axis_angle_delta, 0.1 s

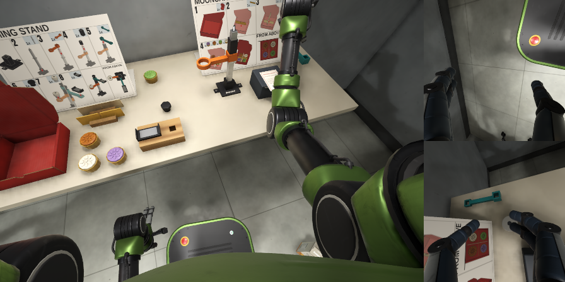R 788 -474 994, 26 -58 -78, -97 -12 -23, 52, tips 0 -35 145, 12 34 147, -12 34 146. L 213 227 563, 39 2 -92, -92 -5 -39, 126, tips 0 75 145, 12 -74 147, -12 -74 147. Camera 99 -11 1406, 50 -8 -86, -16 -99 0

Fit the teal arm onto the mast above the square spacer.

right position: 1.9 -6.4 -4.9; rotation: 0.85 0.48 0.22 4.3; gripper: 5.2; thumb: 0.0 0.0 0.0; index: 0.0 -0.1 0.0; middle: 0.0 -0.1 0.0
left index: 0.0 0.0 0.0; middle: 0.0 0.0 0.0
